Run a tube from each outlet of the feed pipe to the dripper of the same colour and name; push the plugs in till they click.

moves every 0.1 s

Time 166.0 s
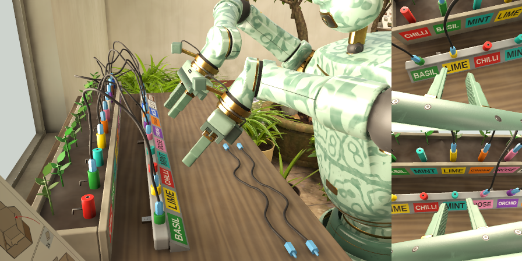C522 R483568458439579499469477592036e530507527 L497579409442581498523519595037e566532347

R509500501512488490500 L506500502491509488500
R507501500512488490500 L505500501491509488500
R508502501512488490500 L507501499490509489500
R509503502512489490500 L509501496490509489500
R510503504511489490500 L511501494490509489500
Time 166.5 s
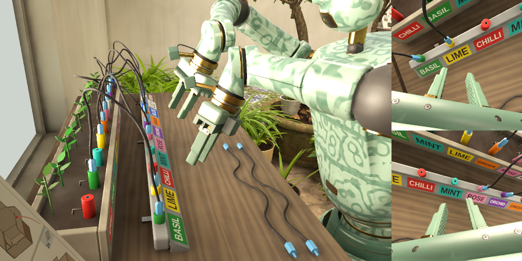C522 R487569459455589507445466576036e529508524 L501579409460591492545527585037e562527353

R511504505511489491500 L512502492491509489500
R513505506512488491500 L514502490491509489500
R514505507512488491500 L516502488490509489500
R515506508512489490500 L517502487490509489500
R516507509512489490500 L518503486490509489500
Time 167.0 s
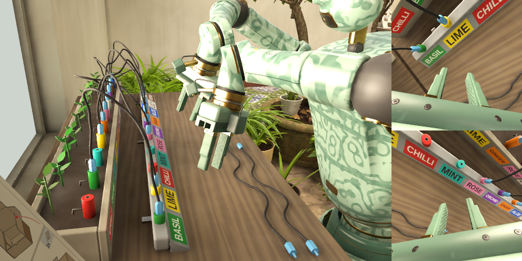C522 R494572462468593519424463553036e528509521 L509581403478596481565529570037e562524354

R517508509511489491500 L519503484490509489500
R518508510511488491500 L521503483490509489500
R518508511512488490500 L522503482491509489500
R519509511512489490500 L522503481491509489500
R520509511512489491500 L523503481490509489500
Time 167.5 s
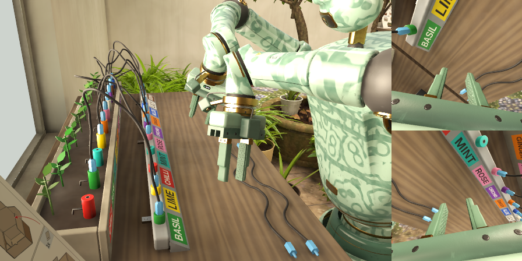C522 R503576468479592533409469527036e528510519 L520582394493594467581525553037e565522353

R521509513512488491500 L524504480490509488500
R521510513512488490500 L524504479490509488500
R520511512512489490500 L524505479490509489500
R520512512512489490500 L523506480490509489500
R521513513512489490500 L524507480490508489500
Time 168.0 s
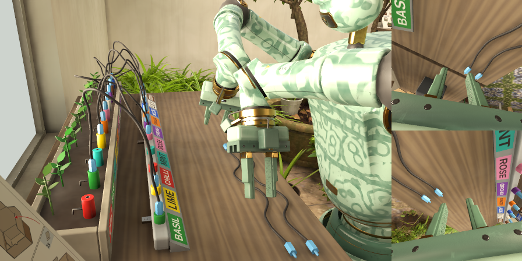C522 R514582475485586550401483501036e528511515 L532585383505587451593514534037e568520351

R521515513512489491500 L524510479490509489500
R520518512511489491500 L523512480491509489500
R516520510509491492500 L519516484492507491500
R511520507506494495500 L513517489494504494500
R505513504503497498500 L507511495497502497500
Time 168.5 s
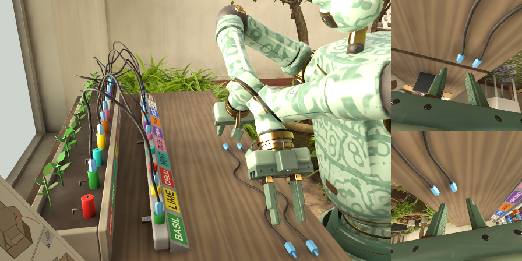C522 R523592480487577562402499481036e526516510 L543593374512577438598501519037e569522349

hold
R501500500 L501500500
hold
R501501500500500500487 L501501500500500500487
R500507501500500499500 L501507499
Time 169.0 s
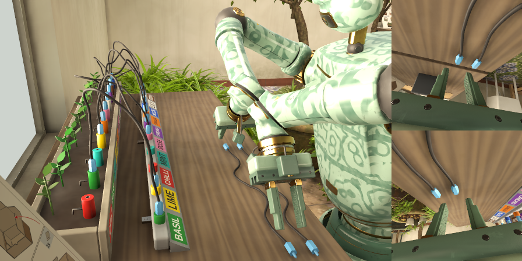C522 R523594481487577563402500480024e525517509 L544594373512577437598500519024e568523349

R499513502 L501514497e496515496
R499517502 L500517496
R500516503 L501517496
R500513503e494513503 L502513498500500500500
R500510502 L501509499
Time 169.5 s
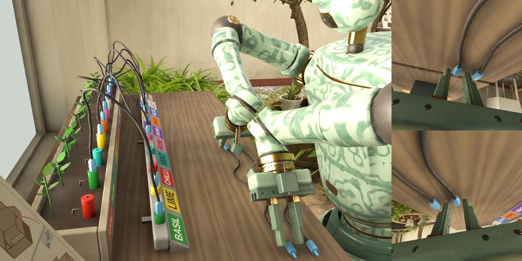C522 R522602482488577563402500480023e522523509 L544602372512577437598500519024e567530347

L500505500
hold
hold
hold
R500500500500501500477 L501499500500500500477
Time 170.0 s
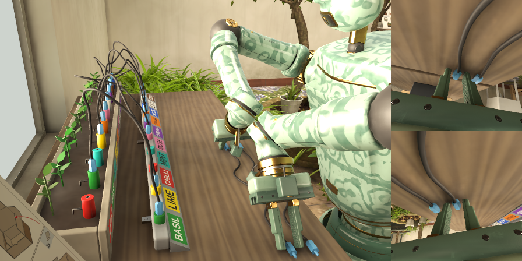C522 R522603482488577563402500481021e522525509 L544604371512577437598500518021e567531347

hold
hold
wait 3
R500487500496502502500 L499487502503497503500
R499475500491505504500 L497473504506494507500
R499469499488508506500 L495465508509491511500
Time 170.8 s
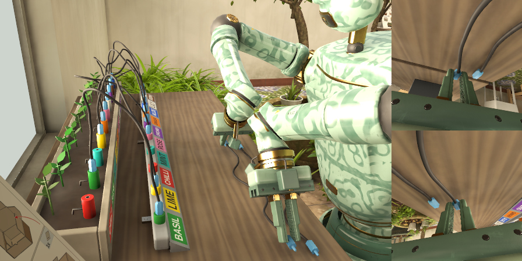C522 R522598482488580558401497485013e523520514 L543598372511580441597504523014e570527346

R497469497487509506500 L491464512510490512500
R494472495486509506500 L487465517510489512500e512484499
R493477495485509507500 L485468521510489512500
R492481495485510507500 L482471524511490512500
R492484493486509507500 L481472526511490513500
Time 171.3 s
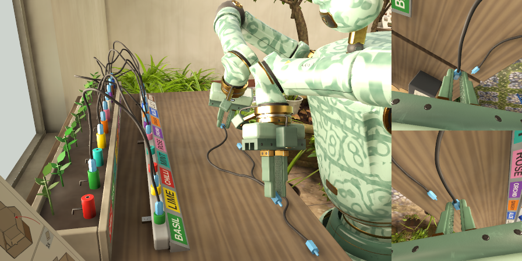C522 R519585480486591539401484502013e527512528 L537582380502590456589518542014e576519346

R491487492486509507500 L479475528511490513500
R490490493485509507500 L478477530511490513500
R490493492485509507500e499508521 L476479532510490513500
R490495492485509506500 L475480534510489513500
R489496491485509506500 L475481535511490512500
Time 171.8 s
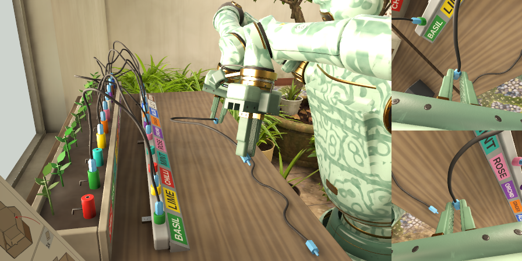C522 R513580475479597514407476527013e527514538 L523568398485595474571528564014e572513352

R489497491485509507500 L474482536511490513500
R488498491486509507500 L474483536511490513500
R488499492486509507500 L474483535511490513500
R488499492485510507500 L473484534511490513500
R488499492485509507500 L474485532511490513500
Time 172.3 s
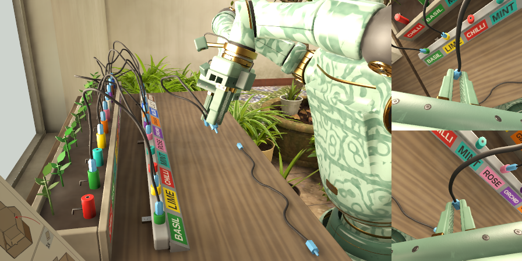C522 R507579470468594493417475550013e527519546 L508559417466593488550528582014e566509362

R487498492485509507500 L474485531511490513500
R486499492485509507500 L474486529511490514500
R485499493485509507500 L474488525511490513500
R484499493485509507500 L474489521511490513500
R482499494485509507500 L474491515511490513500
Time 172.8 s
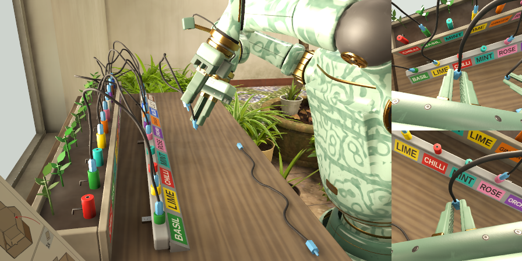C522 R499579466453585474430483569013e526525552 L494552431446584497527520594014e560508371

R479499495486509507500 L473494508510489513500
R475499495486509507500 L468501500510489513500
R471500494486509507500 L461506493510490513500
R470503493487508506500 L454512490509492511500
R472504492490506505500 L450517490507494509500
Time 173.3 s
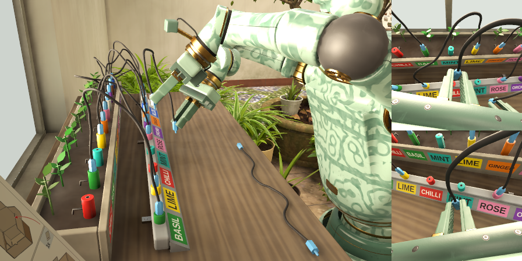C522 R485579463439570463444495583013e524535555 L474553431429571500505506600014e555515372

R475505492493504504500 L449522491505495507500
R478506492495503503500 L451526491503496505500
R481507493497502502500 L455530492502498504500
R485508493498501501500 L461531493501499503500
R490506495 L471527494
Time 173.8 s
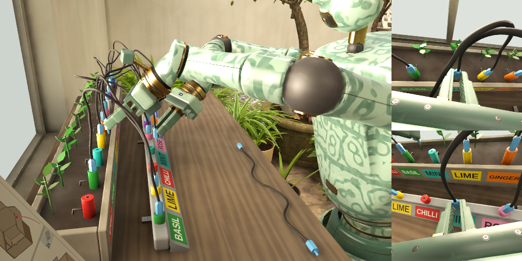C522 R473584458434564461448500586013e522542551 L449567427424565499499500600014e545531379

R494504497 L481521496
R498501498 L491511498
R500500499 L498504499
hold
hold
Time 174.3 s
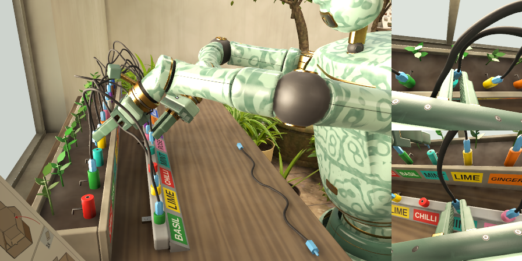C522 R471585457434564460448500586013e521543550 L444573426424564499499500600014e543535381

hold
L501500499
hold
hold
R499500500 L501501500500500501500
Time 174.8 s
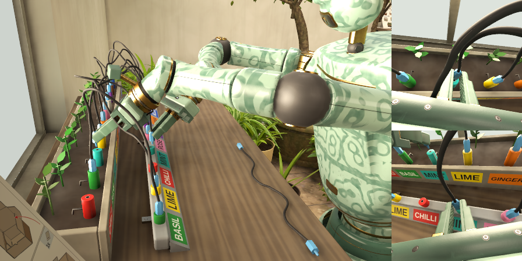C522 R471585458434564460448500586013e521543550 L444573426423564499499500600014e543536381

R497501499 L502502500
R497502499 L502502500
R499502500e500498499 L501502500
R500502500 L501503501
R501503500 L501504501
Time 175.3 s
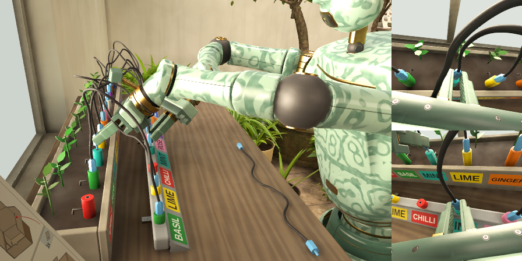C522 R470586457434564460448500586013e521543549 L444575426423564499499500600014e543536381

R501506500500500499500 L501506500
R500507500 L500507500
R501509500500500499500 L501510500500500499500
R501513500501500498500 L500513500500500497500
R500515500502500497500 L500516500500500496500
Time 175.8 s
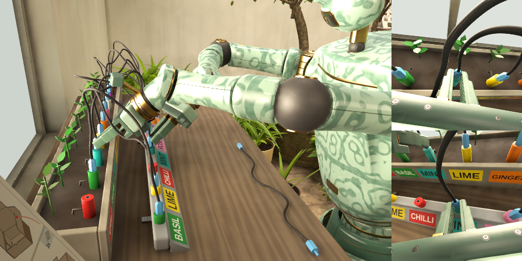C522 R470588457434564460449500586013e521545549 L444577426423563499499500600014e543538381

R500518500502500496500 L500519500
R500519500502500495500 L500521500500500495500
R501518500502500495500 L500520500500500494500
L500521500
L500520500
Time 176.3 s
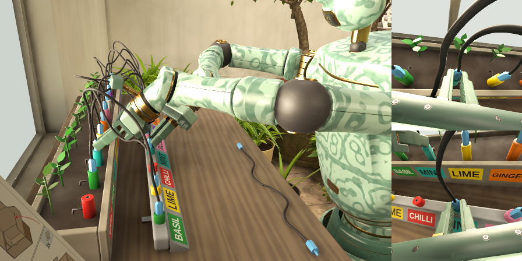C522 R470590457434564461449500586013e520546549 L444578425423564499499500600014e542539381

R500512500502500496500 L500514500500500496500
R500506500501500497500 L500507500500500498500e500497500
R500501500500500499500 L500501500500500499500
R500497500499500500500 L501497500500500500500
R500496500 L501496500
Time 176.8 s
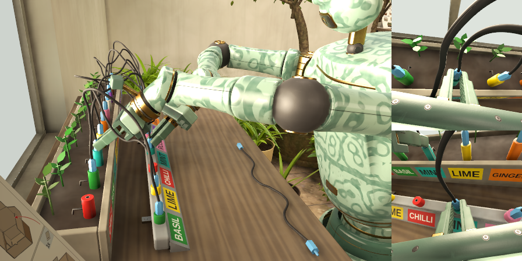C522 R470590457434564461449500586013e520546549 L444578425423564499498500600014e543538380

hold
hold
hold
hold
R501496500500500501523 L501496500500500501523
hold
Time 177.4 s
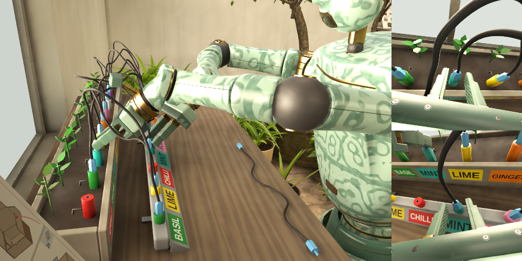C522 R470589457434564461449500586036e520545549 L444577426423564499499500600037e543537380

hold
hold
hold
hold
hold
hold
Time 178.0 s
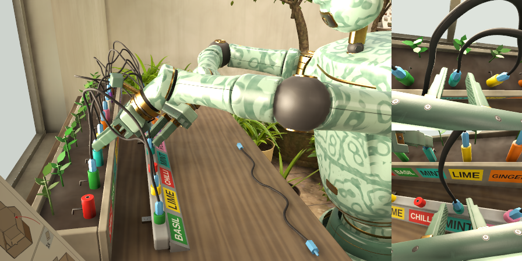C522 R470589457434564461449500586036e520545549 L444577425423564499499500600037e543537380

hold
R501498500 L502498500
R503494501 L508489501
R506490503 L516478503
R510486505501499500500 L525468504499501500500
R513484506 L533463505499501499500
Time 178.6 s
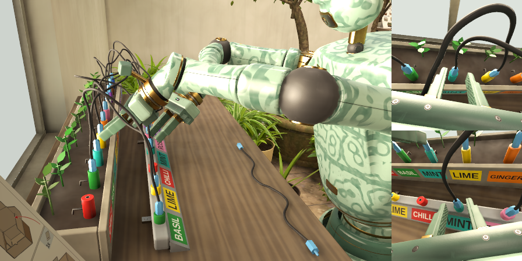C522 R471586458434564461449500586036e521543551 L449571426423563499499500600037e545532377

R516485506502498499500e505485506 L540464506498501498500e517468488
R520487507504498498500 L545468507498502497500
R524490508505497498500 L549473507497503495500
R527491508507496497500 L551477507495505493500
R531490508509495496500 L552480509493506492500
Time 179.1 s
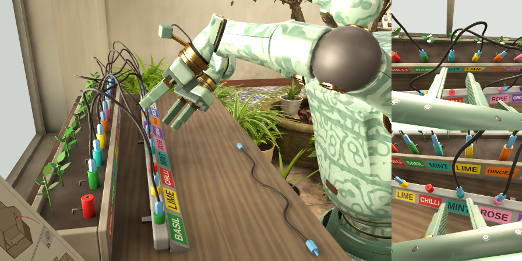C522 R482579462437568462445496583036e524535555 L472554430426567500503504600037e555516371

R536488508511493495500 L552480509492507490500
R540486507513492494500 L549482508491509488500
R540486507514491493500 L545485505490510487500
R535490506515491493500 L538493498489510487500
R528495506515491493500 L533501491489510487500
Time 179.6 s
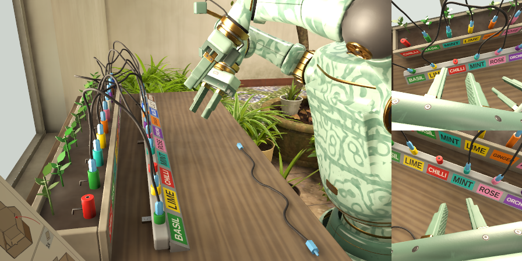C522 R502572467451582472432483571036e529522554 L499545433442581498523519595037e563505370

R522499505515491493500 L529507486489510487500
R519500505515491493500 L527510482489510487500
R518502506515491493500 L525512480489510487500
R516503506515491493500 L524514479489510486500
R515504506515491493500 L524516477489510486500
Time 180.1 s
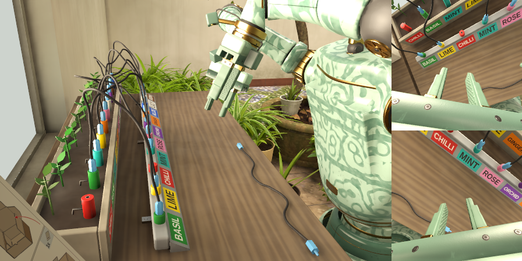C522 R512572470464592487420476555036e530515548 L512550425459591491544528585037e567504365

R513505506514491493500 L523517476490510487500
R513505506514491493500 L523518475490510487500
R513506506514491494500 L522518474489510487500
R512507506515492494500 L522518473489510487500
R512507506515492493500 L522519473489510487500
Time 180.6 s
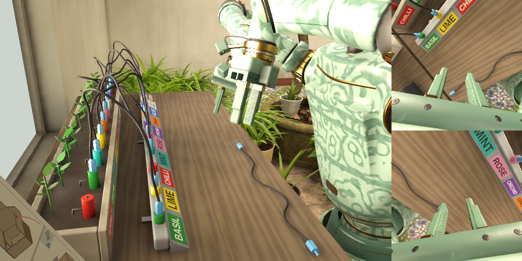C522 R519576473477597510408474531036e529511539 L525560411481596478568529567037e570507359

R511507506514491493500 L522520473489510487500
R511507506514491493500 L522520473489510487500
R511508507515491494500 L522520473489510488500
R511508506514491494500 L522521472489510488500
R511509506514491493500 L522521472489510487500
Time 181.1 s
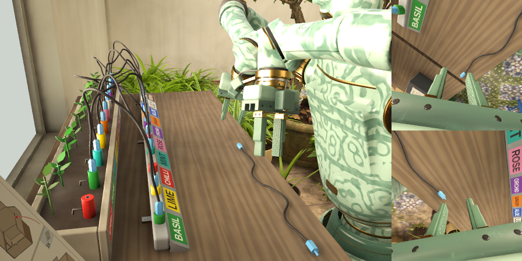C522 R525580477484593533402481509036e529509528 L537571396497592462585522547037e573511354

R511510507514491493500 L521522473489510487500
R512511507514491494500 L521523473489510488500
R512512507515491494500 L522524472489510488500
R511514507514492494500 L522526472490509488500
R510516507513492494500 L521528474490509489500
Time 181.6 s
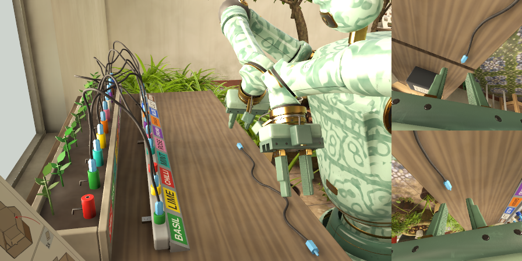C522 R530586480488584553401491490036e528511515 L548583383508584446595510529037e573516349

R508518505510494495500 L516526481492507491500e493519494
R506517503507496497500 L511522488495505494500
R503510502 L505513494
R502502501501499500500
L501499501500500500500
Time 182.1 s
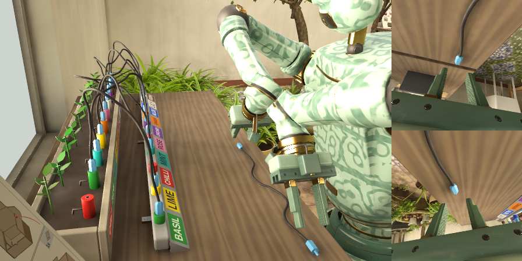C522 R533593482487577563402499481036e527515508 L554594375512577437598500519037e571523347

hold
R500501500500500500487 L500501500500500500487
R499508501500501499500 L500506498
R499514501 L501513496
R499517502 L501517496
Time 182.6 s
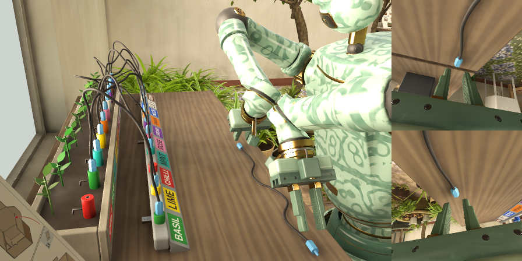C522 R533597482489576563402500482023e525518508 L554597374512577437598500519024e570526346

R500517503 L501517496
R501514503499500500500 L501513498
R501510502 L501509499
R500505501 L501505500
hold
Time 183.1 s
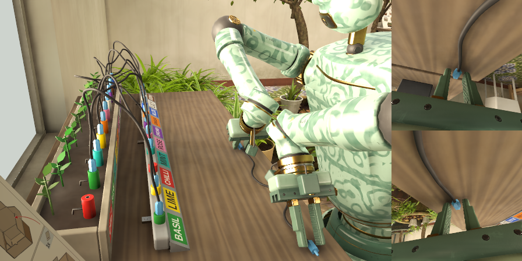C522 R533604483489577563402500482023e523523508 L554603373512577437598500519024e569531345

hold
L500499500
R501499500500500500477 L500499500500500500477
hold
hold
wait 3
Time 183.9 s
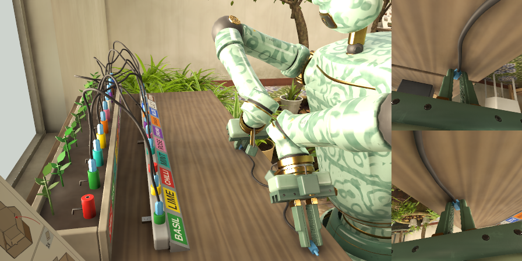C522 R533603483489577563402500482013e523523508 L554603373512577437598500519014e569531345

R499488499496502502500 L499487500503499502500
R498475497492505503500e504484521 L497474500507497505500
R495466494488507505500 L494465499511494507500
R491466490486508505500 L488463497512493508500e533494482
R486469485485508506500 L481464495513493509500
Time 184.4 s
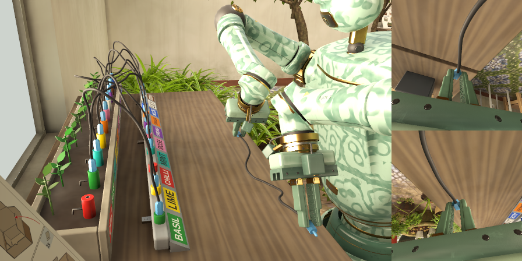C522 R530591480489586550401492492013e526514518 L551590372508586449596506526014e581526339

R481473480484508506500 L476468494513493510500
R477478475484509506500 L470473493513493510500
R474484472484509506500 L465477492513493510500
R471490468484508506500 L461481491513494510500
R468493465484508506500 L458484491514494510500
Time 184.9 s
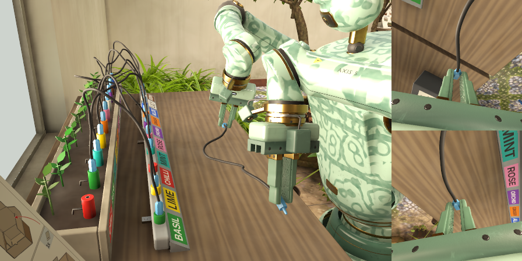C522 R518580467486596525402482512013e526513523 L534576368497596473590515541014e589529334

R467496463484508507500 L456487490514493510500
R467498464484508507500 L456490490513493510500
R469498467484508507500 L460491491513493511500
R472499471483508506500 L464492492513493511500
R476499474483508506500 L468492492514493510500
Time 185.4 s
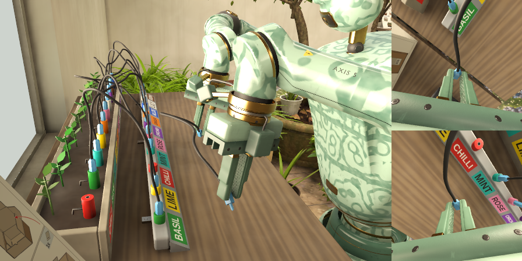C522 R501579448477597500408479533013e522521520 L512571362481598496580518557014e586534334

R479499478483508507500 L472494494514493510500
R483499484484508507500 L477495495513493510500
R486499488484509506500 L482496496513493510500
R490499493484509506500e495515516 L487497497514493510500
R492499497484508506500e496514519 L491499498514493510500
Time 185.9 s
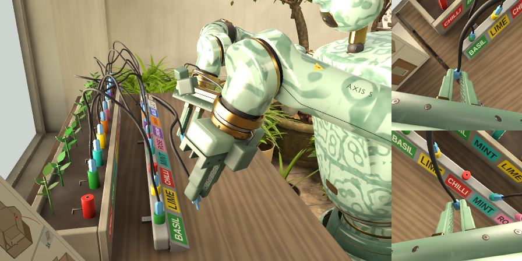C522 R491578440464590476417482553013e520527525 L500568359463591517568515571014e587539332

R494500498484508506500 L491499500513493510500
R493499499484508506500 L488498502514493510500
R491501499484508506500 L480498505514493510500
R487502497484508506500 L471499510513494510500
R484503495486507505500 L461500517512494509500
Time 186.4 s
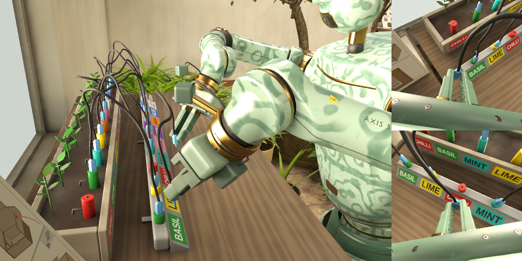C522 R486579439450576457428492569013e518534534 L491568361444577532557507582014e590545331

R482504494489506504500 L453500521510495507500e470502513
R481505493491505504500 L450501523508496506500e464500518
R483505492493504503500 L450503524506497505500
R485506492495503502500 L453506523504498504500
R487507493496502502500 L457509521502498503500
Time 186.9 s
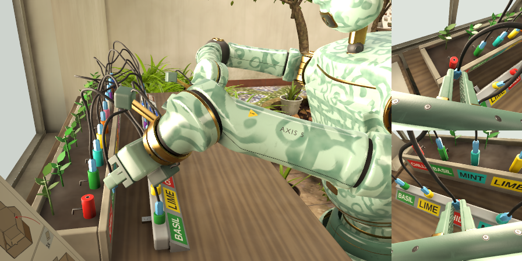C522 R477582435443566451435499576013e517542533 L464570372435566538551500586014e570547341

R491506494 L467509517
R495504496 L478507512500499501500
R498501498 L489503506
L497501503500500500500
hold
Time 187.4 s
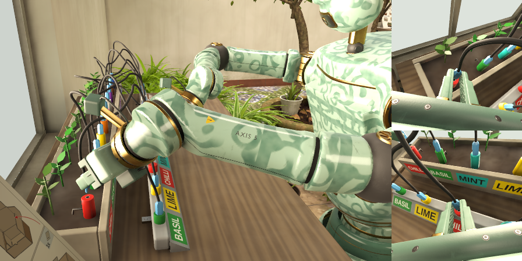C522 R474584433441564450435500576013e516545531 L453573377433564537549500587014e561549348

hold
hold
R501503500499500499500 L501502500
R500505499 L501504499501500500500
R500506500 L501505499
R501505500 L501505500
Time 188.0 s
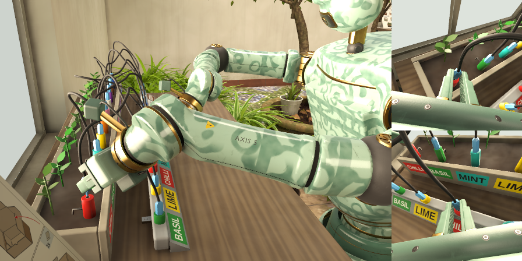C522 R473587433442564450435501576013e516547531 L453575377434564538549499587014e561550348

R501505500500500500500 L501505500
R501506500500500499500 L500507500500500499500
R501510500501500499500 L500511501499500498500
R500514500502500498500 L501514501
R500516500502500497500 L501517500499501497500
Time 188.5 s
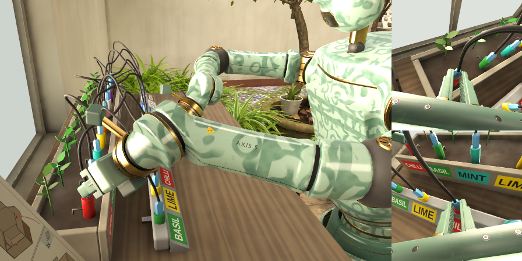C522 R474588433442564450435500576013e516548531 L454577377433564537549500587014e561551348

R500519500502500496500 L500521500499501495500
R500521500503500495500 L500521500498501494500
R500522500 L500522501
R500519500 L500522500497501494500
R500518500 L500521500498501494500
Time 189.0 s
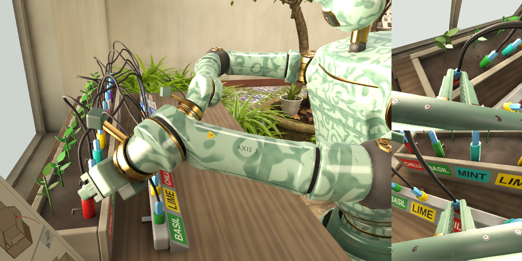C522 R474590433442564450435501576013e516550531 L454578377433564537549500587014e561552348

R500513500503500496500 L500515500499501495500
R500507500502500498500 L500507501499501497500
R500502500501500499500 L500502501499501499500e500495499
R500498500500500500500 L500497501500500500500
R500497500 L500496501
